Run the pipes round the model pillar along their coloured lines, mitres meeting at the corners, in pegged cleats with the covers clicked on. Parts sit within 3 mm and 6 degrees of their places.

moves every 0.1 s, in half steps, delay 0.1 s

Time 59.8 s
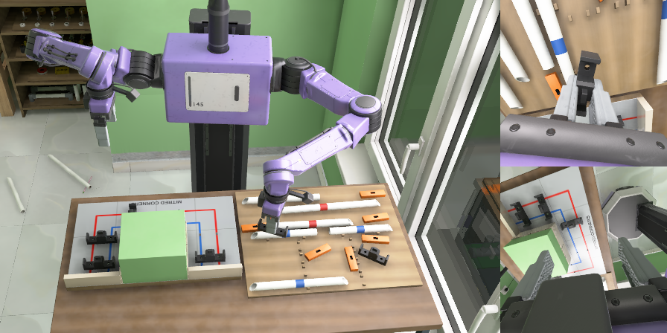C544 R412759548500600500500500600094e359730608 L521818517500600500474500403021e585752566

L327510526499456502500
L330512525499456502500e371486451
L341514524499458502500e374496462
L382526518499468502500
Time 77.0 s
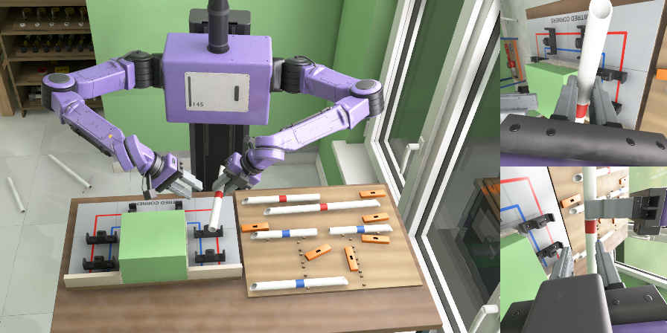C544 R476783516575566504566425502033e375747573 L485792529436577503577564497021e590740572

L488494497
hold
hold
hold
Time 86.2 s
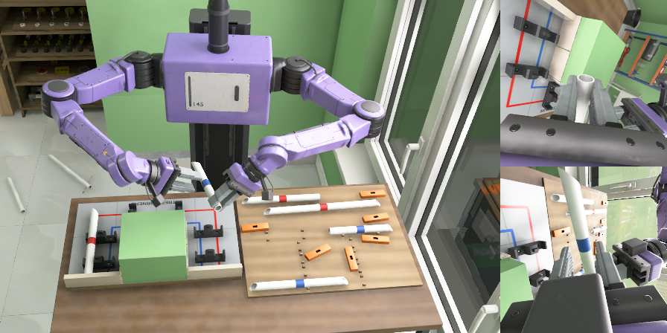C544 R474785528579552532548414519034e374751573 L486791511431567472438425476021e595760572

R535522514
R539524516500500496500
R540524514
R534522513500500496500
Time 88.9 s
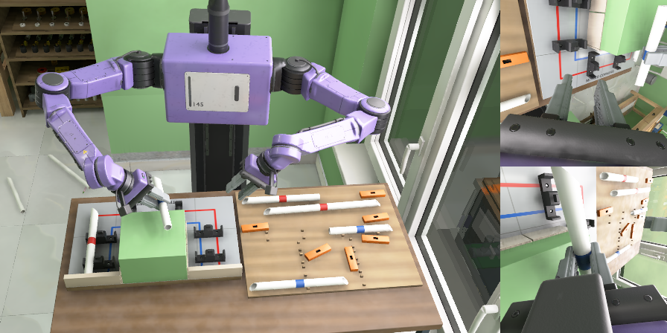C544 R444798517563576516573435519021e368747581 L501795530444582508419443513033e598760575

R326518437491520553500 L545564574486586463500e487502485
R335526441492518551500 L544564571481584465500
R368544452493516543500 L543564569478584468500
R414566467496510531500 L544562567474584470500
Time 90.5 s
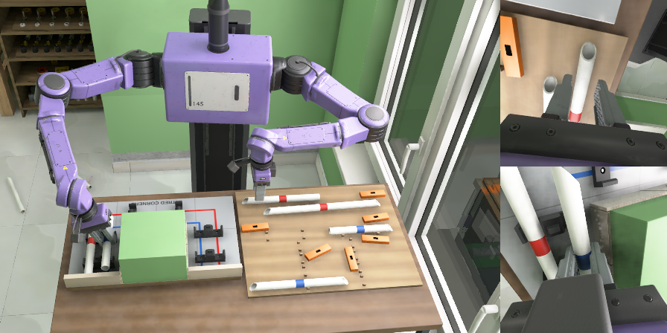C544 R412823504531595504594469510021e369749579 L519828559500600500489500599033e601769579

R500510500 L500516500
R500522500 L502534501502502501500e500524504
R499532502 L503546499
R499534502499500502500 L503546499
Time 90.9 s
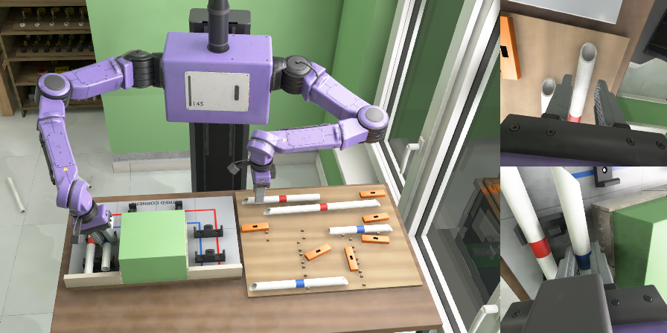C544 R412826504531595504594469510021e369750578 L519832559500600501490499599033e601771579

R500532500 L501532498
R500528500 L500518500
R500520496
R501514494
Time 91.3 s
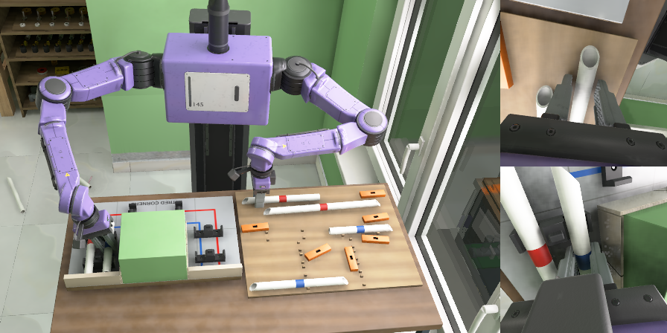C544 R412831504530595503595470510021e370752578 L519836559500600501490499599033e600773580

hold
hold
hold
L500500500500500500467
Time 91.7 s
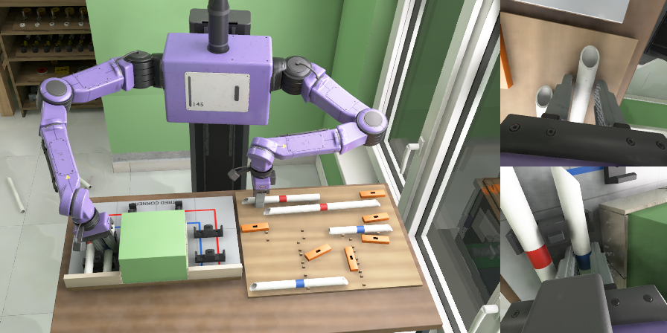C544 R413832503530595503595470510021e370753577 L520836559500600501490499599033e600773580

hold
hold
hold
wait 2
R501502498500502500510
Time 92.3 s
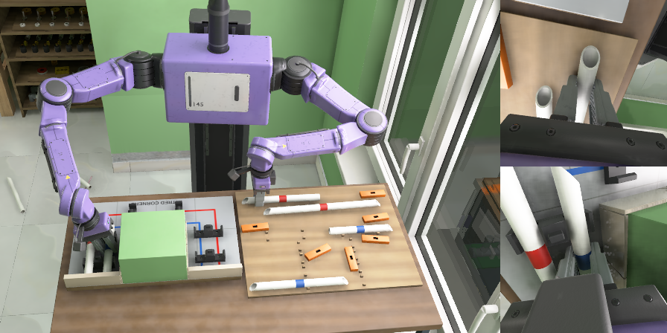C544 R413832503530595503595470510021e370753577 L520836559500600501490499599021e600773580

hold
hold
hold
R496484500 L498486499500498500500
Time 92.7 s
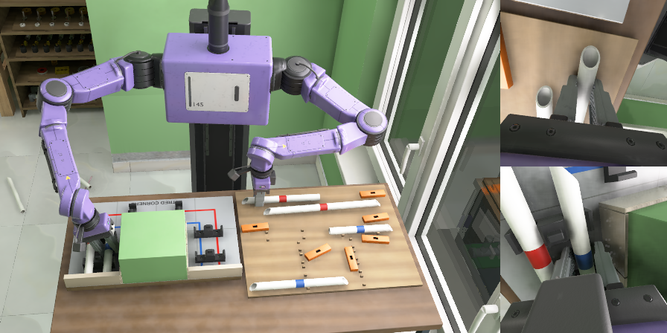C544 R413832503530595503595469510031e370753577 L519836559500600501490499599021e600773580

R488458501 L497462497502496501500
R486420502499500497500 L485438480508482502500
R490380508501500494500 L467426456520460505500e469466462
R515358520501502487500 L450424433529438509500e453468449
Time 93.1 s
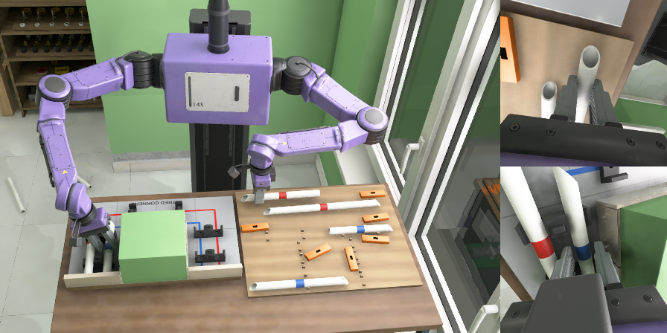C544 R411822503531595503594469510031e369749579 L518829556499600505481495598021e599769577

R554356536503504479500 L437424418534426512500
R597376552504504473500 L431424411534420516500
R631402565504504469500 L427422409532418521500
R652426572503506466500 L427422406530418525500
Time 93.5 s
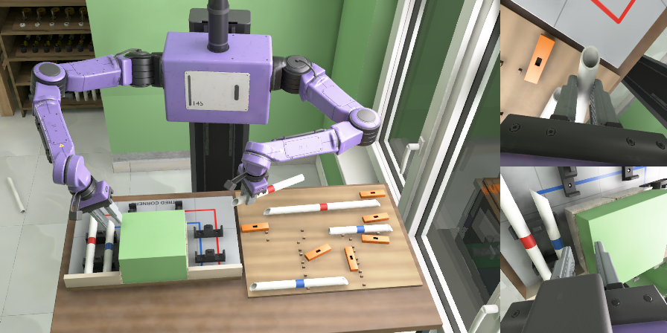C544 R423801510543590503590457507031e365743585 L507817543486597520444475579021e590764569

R662442575503506464500 L426422404528418530500e467490476
R667450573502508461500 L425422399524418533500
R669452574502506461500 L426422397519416535500
R669452574502506461500 L427422396516418536500
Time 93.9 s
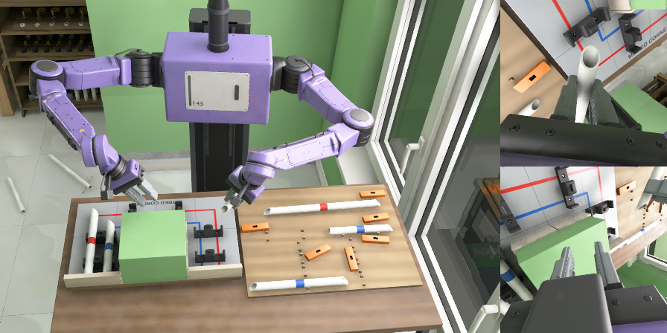C544 R448792521560580501580440503031e364744587 L495805527460589522422454543021e585762565

R664452574502506463500 L431424397512420536500
R646458565502506468500 L439432408506430534500
R617466552502506472500 L453446425503444528500e492500494
R580478537502504481500 L469464448500462520500e495502496
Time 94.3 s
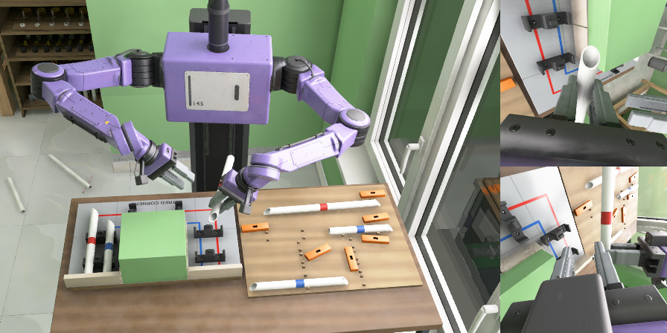C544 R472786532573569500569427501031e366744584 L485793512439579506421439507021e582760563

R545486521501502487500 L482480472499478511500e499504497
Le500502500
hold
hold
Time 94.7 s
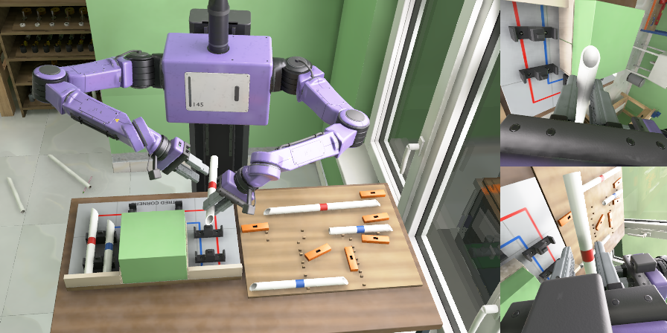C544 R478784534576565500565424500031e367745583 L483791509435576500424435500021e582761563

hold
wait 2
R509510500 L500500500
R521520498
R534528498
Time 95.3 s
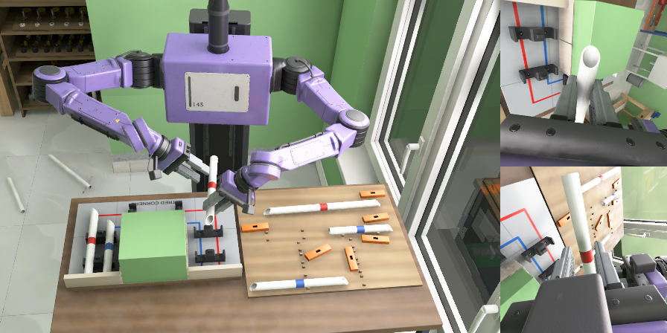C544 R479785534576565500565424500031e368745582 L483791509435576500424435500021e582761563

R538532498
R538530500
R530526501
R520518500
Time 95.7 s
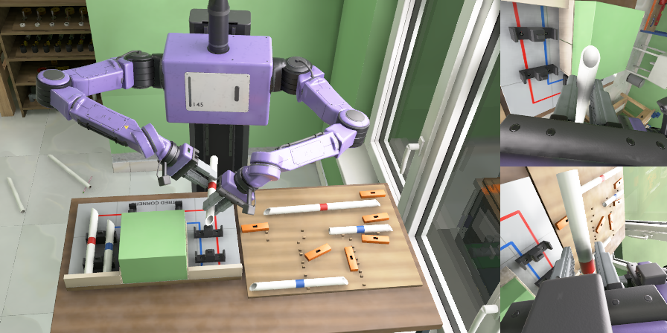C544 R485790534576565500565424500031e371746577 L483791509435576500424435500021e582761563

hold
R504504500
R502500501498500499469
hold
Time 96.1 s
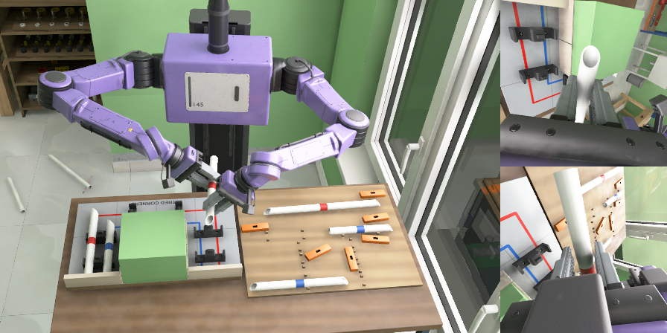C544 R486791534576565500565424500021e372746577 L483791509435576500424435500021e582761563

hold
hold
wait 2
L500500500500500500512
hold
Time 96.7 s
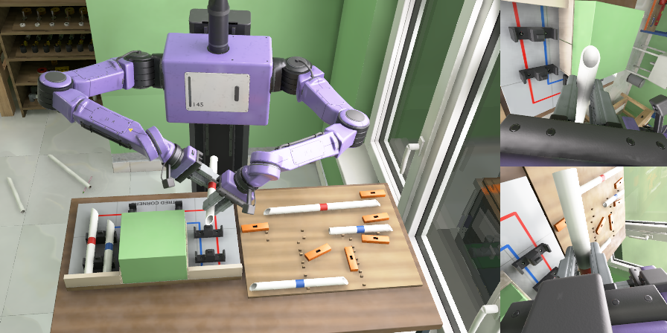C544 R486791534576565499565424500021e372746577 L483791509435576500424435500033e582761563

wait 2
R492510498501498503500 L511490501
R477528498501492503500 L532470502500498500500
R472536498498476508500 L566466511501484494500
R481532498499452513500 L604480528502464486500e584470561
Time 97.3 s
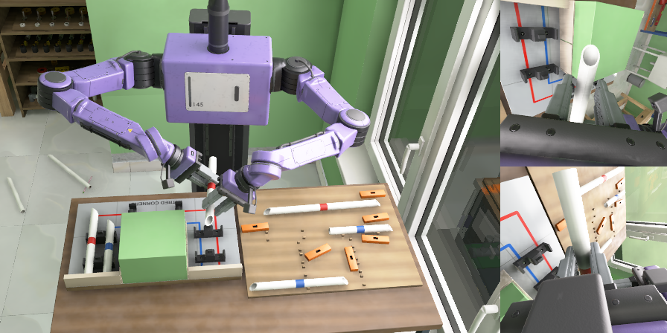C544 R484793534576565501565424501021e371748577 L485789509435576499424435500033e585759565

R496518498496430518500 L635512547505442476500e605470586
R508510497494416522500 L653540560507426470500e610476604
R511504494492410523500 L660562569512416468500e601484611
R509504491488410521500 L659572576517412468500e586490610
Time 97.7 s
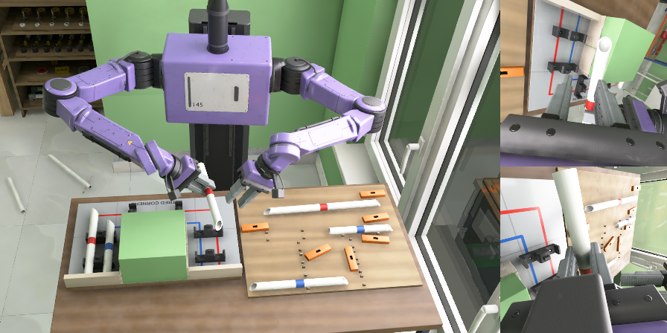C544 R483797533564573526567431528021e383747567 L506790515448584483420445474033e601755579

R505504489484408519500 L657576579521412468500e572500606
R503502488483408517500 L656574581525412470500e560504603
R504504486482408516500 L657574584528410473500e550514601
R506504483479410512500 L658574587531410475500
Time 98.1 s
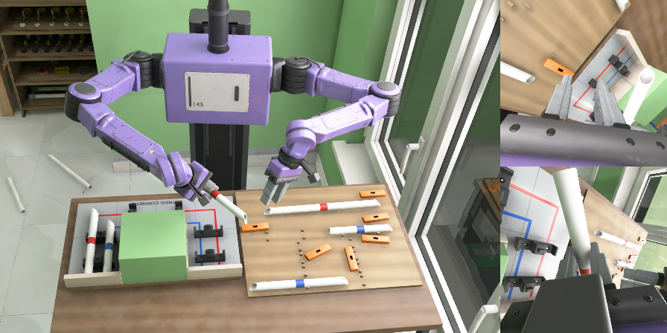C544 R484798531537581545550441564021e402742559 L531802528473593474436463433033e612755596

R505504480477410511500 L657576588533410480500
R504504478477408507500 L655574589536410484500
R504504478476408504500 L650572589538412489500
R505504474475408502500 L646570590538414493500
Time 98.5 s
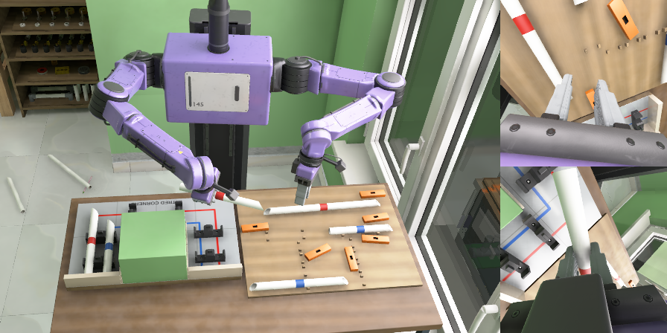C544 R485799528508588546515453587021e419738557 L556814541494598483474482405033e618759613

R508504473475408497500 L620570578533428495500
R511504472476408495500 L585570555523450498500
R511504472477408492500 L545558532514472498500
R512504470478408490500 L520538514
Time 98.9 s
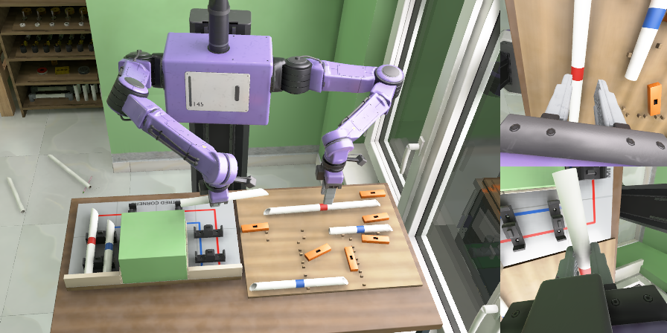C544 R486799524489594533469465588021e429735559 L574825553499600498510498401033e619762625

R513504471480408486500
R515504472481408484500 L502506501501498498500
R518502471482408481500
R520502472486410478500
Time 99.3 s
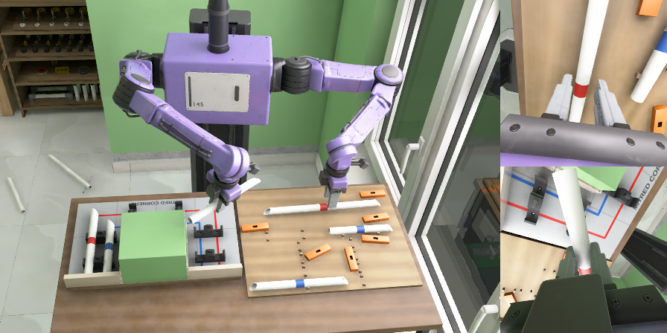C544 R488800520483597517431476568021e430733560 L575828554500600500514500401033e619763625

R519506473489410477500
R518512475492412479500
R513530477494420480500
R505556480498430481500
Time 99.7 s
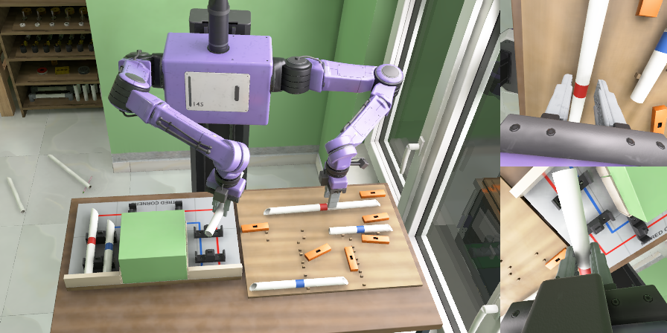C544 R491801515491600502403491521021e426734559 L575828554500600500514500401033e619763625

R494580484499446484500
R485592489501464489500
R481590493501480494500
R483582499499490497500
